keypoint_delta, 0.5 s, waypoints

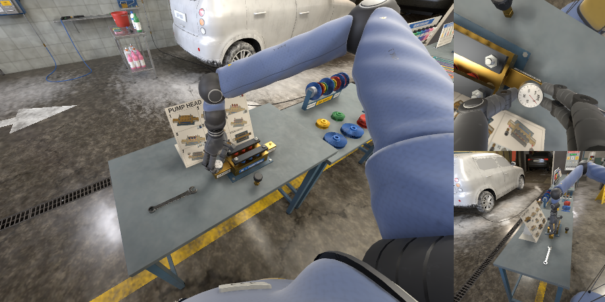R -42 609 502, 0 100 0, -58 0 -82, 40, tips 0 -32 176, 15 31 178, -15 31 178. Base. Head -15 46. Camera 697, 0 72 69, 100 0 0

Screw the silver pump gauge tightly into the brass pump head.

R501500499510501449488501550t500514496i500488497m500487496 B500500500
